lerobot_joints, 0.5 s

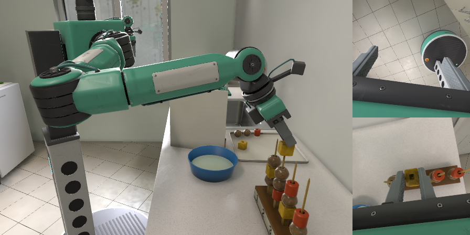R joints 101 129 -92 109 -104 64 17, 275 -787 1155, 47 -33 -82, -58 -82 0, 24. L joints 132 87 -118 112 98 -103 25, 442 514 1217, 0 0 -100, 0 -100 0, 110. Torso joints 762. Base. Camera -229 -1082 1409, 51 78 -36, 84 -55 -1
{"right_j1.pos": 100.9, "right_j2.pos": 128.9, "right_j3.pos": -92.4, "right_j4.pos": 109.0, "right_j5.pos": -104.2, "right_j6.pos": 64.3, "right_j7.pos": 17.0, "right_grip.pos": 22, "left_j1.pos": 132.2, "left_j2.pos": 86.8, "left_j3.pos": -117.5, "left_j4.pos": 111.5, "left_j5.pos": 97.6, "left_j6.pos": -102.8, "left_j7.pos": 25.0, "left_grip.pos": 100, "t1.pos": 761.6, "forward.pos": 0.0, "left.pos": 0.0, "turn_left.pos": 0.0}

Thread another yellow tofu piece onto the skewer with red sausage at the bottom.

{"right_j1.pos": 100.8, "right_j2.pos": 128.8, "right_j3.pos": -92.8, "right_j4.pos": 109.2, "right_j5.pos": -104.7, "right_j6.pos": 64.1, "right_j7.pos": 17.9, "right_grip.pos": 34, "left_j1.pos": 132.2, "left_j2.pos": 86.8, "left_j3.pos": -117.5, "left_j4.pos": 111.5, "left_j5.pos": 97.6, "left_j6.pos": -102.8, "left_j7.pos": 25.0, "left_grip.pos": 100, "t1.pos": 761.5, "forward.pos": 0.1, "left.pos": 0.0, "turn_left.pos": 0.0}
